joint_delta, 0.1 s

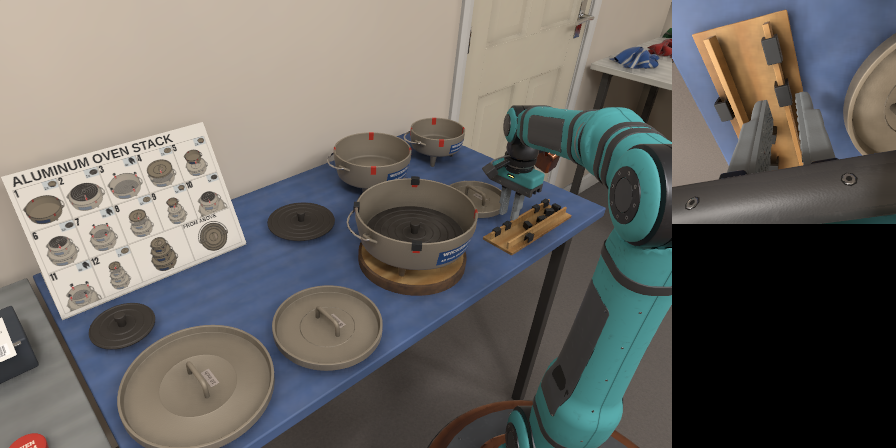R joints 65 -10 120 0 70 50, 260 -427 62, 0 0 -100, 91 -42 0, 21. Camera 154 708 762, 37 -74 -57, -90 -44 -1

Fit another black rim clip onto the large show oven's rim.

R501504511500486494500
